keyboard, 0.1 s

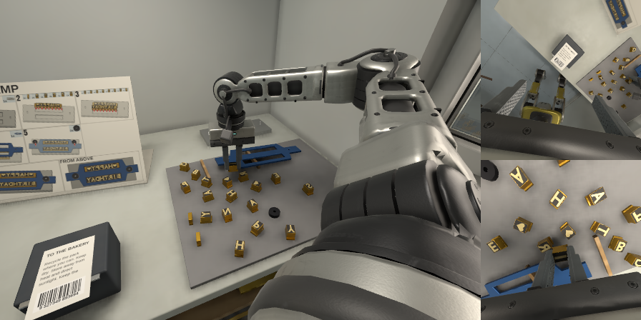R -22 353 481, 1 100 0, -99 0 -16, 21. L -271 1 155, 0 100 0, 58 0 82, 110. Base. Head -55 35. Camera 1277, 0 58 82, 100 0 0

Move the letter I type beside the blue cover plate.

R> a7 f5 w4 e1 x8
